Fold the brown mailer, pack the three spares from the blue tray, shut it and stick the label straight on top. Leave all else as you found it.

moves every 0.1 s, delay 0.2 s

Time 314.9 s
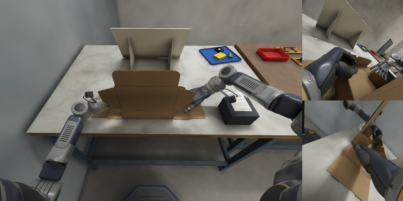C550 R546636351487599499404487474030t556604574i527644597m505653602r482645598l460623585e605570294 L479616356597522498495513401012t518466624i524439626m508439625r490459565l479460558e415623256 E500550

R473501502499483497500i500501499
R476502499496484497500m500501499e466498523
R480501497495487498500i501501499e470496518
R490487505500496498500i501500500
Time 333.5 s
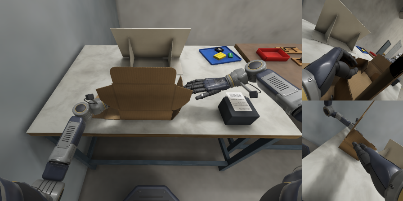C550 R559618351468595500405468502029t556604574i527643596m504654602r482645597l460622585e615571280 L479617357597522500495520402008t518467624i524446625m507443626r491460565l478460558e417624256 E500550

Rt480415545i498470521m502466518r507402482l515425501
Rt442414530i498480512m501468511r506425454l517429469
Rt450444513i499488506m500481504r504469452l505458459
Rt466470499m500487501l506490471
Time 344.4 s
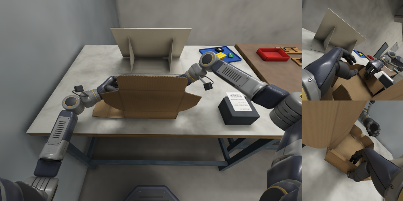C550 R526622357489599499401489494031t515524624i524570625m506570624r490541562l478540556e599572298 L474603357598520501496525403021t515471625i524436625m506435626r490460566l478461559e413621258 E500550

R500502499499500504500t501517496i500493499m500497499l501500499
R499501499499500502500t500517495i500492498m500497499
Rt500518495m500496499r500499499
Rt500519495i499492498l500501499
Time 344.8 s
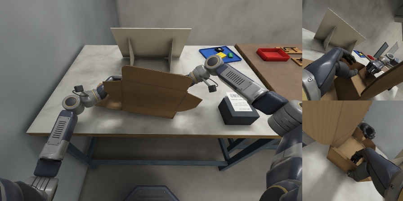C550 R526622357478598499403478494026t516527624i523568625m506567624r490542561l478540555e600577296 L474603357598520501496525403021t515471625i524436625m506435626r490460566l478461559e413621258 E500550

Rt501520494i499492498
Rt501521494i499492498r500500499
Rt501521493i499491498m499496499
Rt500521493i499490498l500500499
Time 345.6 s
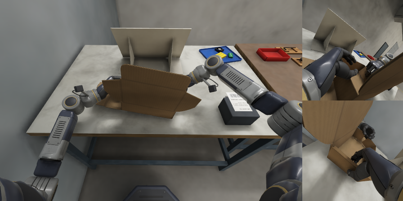C550 R526622357478597498403477494021t516529624i524566625m506564623r490543559l478541553e600577296 L474603357598521501496525403021t515471625i524436625m506435626r490460566l478461559e413621258 E500550

Rr500499499
R498501498500500497500t500512497i499494499m500497499r500499500 Lt500508500i500491500m500492500
R497501498500500492500t500499500i499500500m500501500r500500501e497487507 Lt500517500i500483500m500483500
R496501498501500487500t500498500i500502500m500502500r500500501 Lt500518500i500481500m500482500
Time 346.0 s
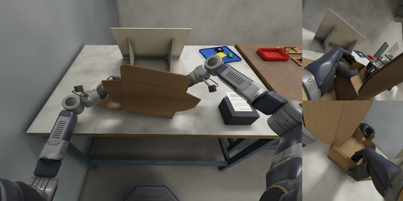C550 R526622357477597498403477494020t516530623i524566625m506564624r490543558l478541553e600577296 L474603357598521501496525403021t515471625i524436625m506435626r490460566l478461559e413621258 E500550

R497502499501500485500t500498500
R498502499501500485500 L497500497499500500500
R498502499501500485500 L494502495498500500500
R499501499501500488500i500498500e489482511 L491502494498500499500
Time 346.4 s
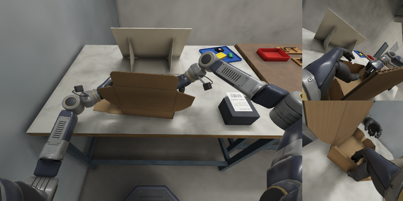C550 R526623356494600499400494494025t516527624i524569625m506566624r490543558l478541553e598570299 L474603357598520501496525403057t515489625i524417625m506417626r490460566l478461559e413621258 E500550

R499500499500500491500m500499500 L490502493498501499500
R499500499500500494500t500502500 L490502493498501500500
R500500499501500496500 L490503494498500500500
Ri499498499 L491503493498501500500
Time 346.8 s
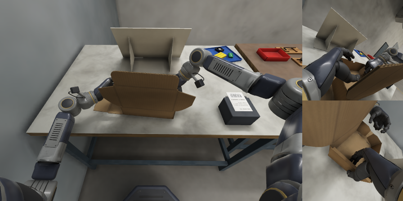C550 R526623356514599500401514494026t516526624i524569625m506566624r490543559l478541553e594562304 L470604355598519500495522403060t515490625i524415625m506416626r490460566l478461559e413622255 E500550

Rt500503499 L491502493497501500500
L494501495
R500500499
Rt500504499i500498500m500499499 L500500499
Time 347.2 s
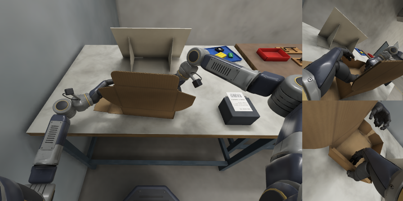C550 R526623356516599501402516494026t516526624i524568625m506566624r490543559l478541553e594561304 L466605352598519498495519402060t515490625i524415625m506416626r490460566l478461559e412622253 E500550

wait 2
Rt499503500i500499500m500501502r500497507l501498506
Rt500507499i499498499m500500501r500498505l501499504
R501500498r500499500l500500501
Ri500497500m500498500r500500497l500500498
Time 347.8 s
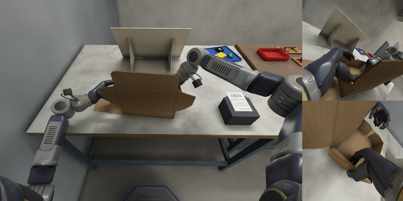C550 R526623356516599501401516494026t516526624i524568625m506566624r490542560l479540554e594561304 L466606352598519498494518402060t515490625i524415625m506416626r490460566l478461559e412622252 E500550

Rt500504499i500498500m500499500r500500497l500500498
Rt500502500r500501498l500501498
Rt500501500i500499500m501500500r500501500l500501499
Rt500501500m500501500l500500501 L501500500500500499500
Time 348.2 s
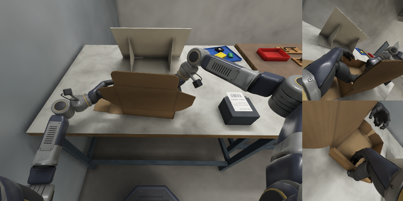C550 R526623356516599501401516494025t516527624i524568625m506566625r490541560l479539555e594561304 L466606352598519498494518402060t515490625i524415625m506416626r490460566l478461559e412622252 E500550

Rt500501500r500500502 L502504504498501499500
Ri500499500r500499503l501499502 L504507508497501499500
Rt500501500i500499500l501500502 L504508510496501499500
Ri500499500 L504508509497502499500
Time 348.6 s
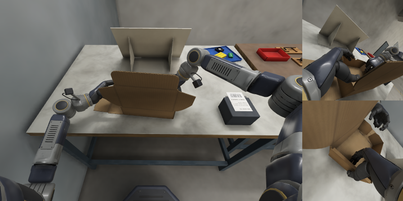C550 R526623356516599501401516494026t515526624i524569625m506567625r490541561l478540555e594561304 L466607354598518497494516402060t515490625i524415625m506416626r490460566l478461559e412622253 E500550

Rt500501500i500500499r500500501l500500502 L503508505501501499500
Ri500500499r500500501 L501508501505500500500
Ri500500501 L500506499506500500500
Ri500500501 L500503499504500499500
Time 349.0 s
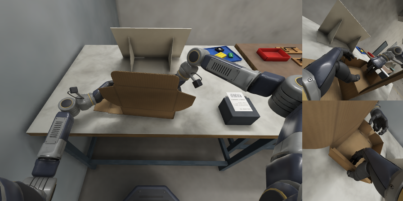C550 R526623356516599501402516494027t515526625i524569625m506567625r490540563l479539558e594561304 L468611357598517495492515402060t515490625i524415625m506416626r490460566l478461559e412621257 E500550

L501502499503500499500
L501502499503500500500t499501499
Rr500500501 L501502500504501500500
L501502502505501500500t496502499
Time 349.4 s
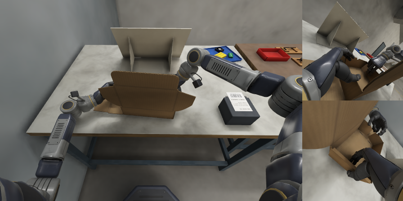C550 R526623356516599501402516494027t515526625i524570626m506567625r490540564l479539558e594561304 L468612357599516496492522403059t517490625i524415625m506416626r490460566l478461559e414622257 E500550

L501502503505501500500
L501502503505501500500t494503500
L501502502t493503500
L502502502501501500500t492504500
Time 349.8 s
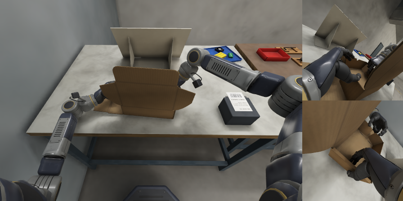C550 R526623356516599501402516494027t515526625i524570626m506567625r491540565l479539558e594561304 L468612358599516495491528404058t519489624i524415625m506416626r490460566l478461559e415622259 E500550

L502503502499501500500t492505499e496496506
L501505502497501501500t491504499
L501506502494500502500t491504499
L501506501492500502500t490503499
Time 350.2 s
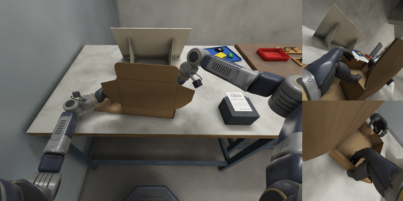C550 R526623356516599501401516494027t515526625i524570626m506567625r491540565l479539558e594561304 L468613360599516494490527404060t518490624i524415625m506416626r490460566l478461559e414621261 E500550

Rt500500499 L500505500495500501500t488503499
hold
Lt487502499
hold
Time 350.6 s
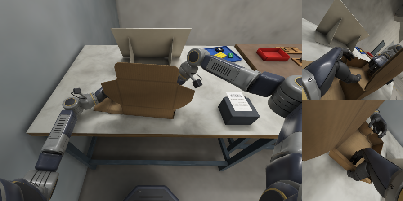C550 R526623356516599501401516494028t515526624i524570626m506567625r491540565l479539558e594561304 L468614360598517492489518402061t518492624i524415625m506416626r490460566l478461559e412620262 E500550

Rt500504500i500497499m500499500r500500499l500500499 Lt486501499
Rr499500498l500500498 L501504499498500501500m500500499
Rr500500497 L501505499496500501500t486501499
Rl500501498 L501505499497500501500t486501499
Rm500499500r500501498 L501506499497501501500
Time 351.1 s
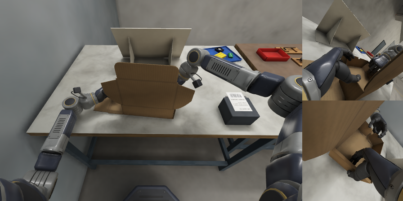C550 R526623356516599501402516494026t515527624i524569625m506567625r490540563l479539557e594561304 L468614360598517492489515402061t516492624i524415625m506415625r490460566l478461559e412620262 E500550

hold
Rt500501500i500498500
Ri500499500r500500501l501499501 Lt497498499i499502500m499502500
Rm501500500 Lt500493499i499504500m499504500r500500498l501499498
Rt500501500r500499502 L501506499500500500500t500485499i499508500m499508500r500500497
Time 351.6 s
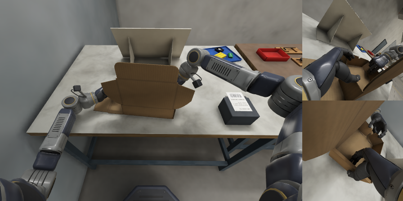C550 R526623356516599501402516494026t515527624i524569625m506567625r490541561l478540556e594561304 L468614360598517491489512401061t515492625i524415625m507415625r490460566l478461559e410619262 E500550

Rm500501500l500500501 L501505499498500500500t500474496i499514499m498514498l501499497
Rr500500502 L500504498497500500500t500474495i499514498m498514497r500500497
Rt500501500l500500501 L500504498497500501500t499489498i500506499m498506499r500500497l501500498
Rl500500501 L501504498497500501500t499505501i501497500m499499501l500500498
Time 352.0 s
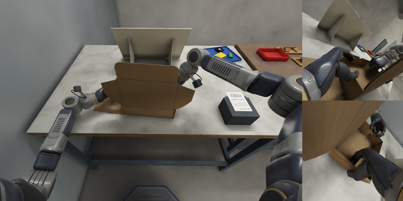C550 R526623356516599501402516494027t515526625i524569625m506567625r490540563l479540557e594561304 L468615360598517491489511401024t517468622i522429624m508427623r490460563l479460556e411619262 E500550

Lt498513503i501493501m499497501r500500497l500500498
Lt499513503i501493501m498496501l500500498
Ri500499500 Lt498513502i500495501r500499497l500499498
L501504498t497512502m498497501r500499499
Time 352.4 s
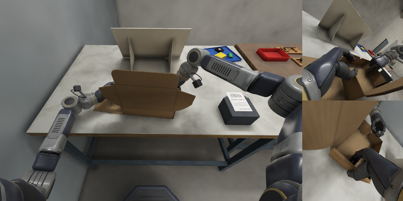C550 R526623356516599501402516494027t515526625i524569625m506568625r490541564l479540558e594561304 L468615360598517491489509401029t518470622i523426625m508425624r490460560l479460554e410619262 E500550

Lt497511501i500497500m498496501r500498500l500500501
Rl500500501 Lt496510501r500499502l501501502
Lr500500503l501501503
Lt495508500r500501503
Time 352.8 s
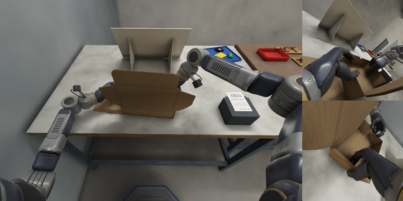C550 R526623356516599501402516494027t515526625i524570625m506568625r490541564l479540558e594561304 L468614360598517491489509401039t520476624i523421625m508423625r490459559l478460553e410619262 E500550

Lt495508500r500501503l500500502
Ll500500502
Li500499500r500500502
hold
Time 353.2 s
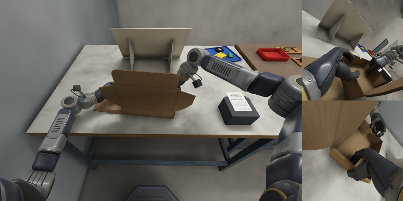C550 R526623356516599501402516494027t515526625i524570625m506568625r490541564l478540559e594561304 L468614360598517491489509401042t520479624i524420625m508422625r490460563l479460557e410619262 E500550

Lm499497500l500500501
L502505499501500500500r500500501
L502506500502500500500
L502506500503500500500t494506500
L502506500503499500500
